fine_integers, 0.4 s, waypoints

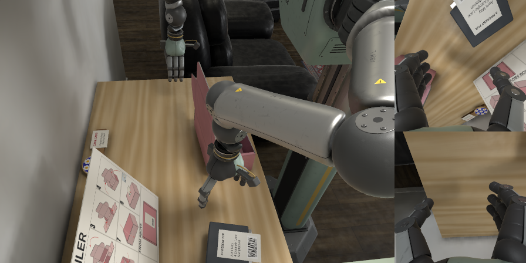R 433 -322 138, 4 0 -100, -2 100 0, 97, tips 0 -58 145, 23 57 147, 0 57 147, -23 57 147. L 345 305 188, 0 0 -100, 81 58 0, 109, tips 0 64 145, 23 -62 147, 0 -62 147, -23 -61 147. Base. Camera 474 733 852, -10 -69 -72, -99 11 3
43320,-32194,13835,-249,31012,52,9727,0,-5828,14514,2303,5667,14684,0,5669,14694,-2303,5709,14696,34499,30467,18752,-14332,-27922,-52,10860,0,6421,14541,2303,-6196,14661,0,-6209,14693,-2303,-6138,14677,0,0,0

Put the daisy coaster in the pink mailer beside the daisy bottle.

43414,-32191,13795,-255,31015,63,9770,0,-5837,14497,2303,5668,14669,0,5621,14679,-2303,5668,14687,34518,30484,18735,-14217,-28003,70,10898,0,6441,14527,2303,-6266,14727,0,-6245,14685,-2303,-6173,14671,8344,-9,8
